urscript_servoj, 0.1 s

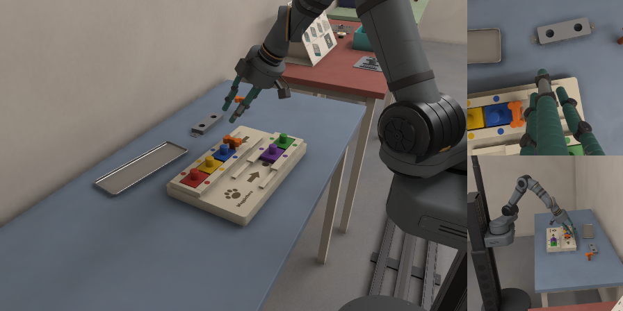R joints -59 90 29 105 31 28 -101, 602 -53 109, 51 -1 -86, 45 -85 27, 36. Torso joints 686. Base. Camera 161 763 555, 40 -74 -54, -88 -47 0
servoj([-1.0278, 1.5650, 0.5017, 1.8278, 0.5387, 0.4916, -1.7662])
rq_move(183)
set_torso([0.686])
set_base([0.000, 0.000, 0.0000])

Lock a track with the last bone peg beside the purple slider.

servoj([-0.7960, 1.3807, 0.5634, 1.6690, 0.2900, 0.6711, -1.7024])
set_base([0.000, 0.000, 0.0001])
